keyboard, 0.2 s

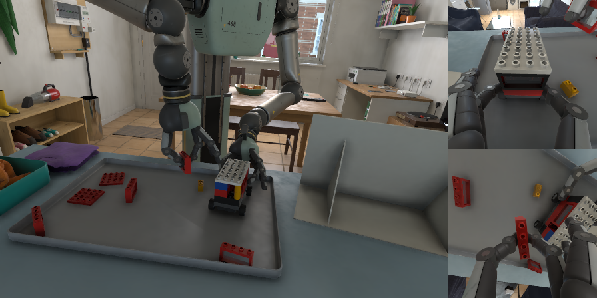R -78 275 585, 11 99 4, 93 -12 35, 0, tips 0 -9 144, 23 78 145, 0 5 146, -23 78 145. L 60 362 673, -20 44 -88, -96 7 26, 58, tips 0 39 145, 23 -77 145, 0 -36 147, -23 -78 145. Base. Camera 410, 2 38 92, 100 -6 0

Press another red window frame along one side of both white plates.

R> d32 r9 w5 e8 L> x15
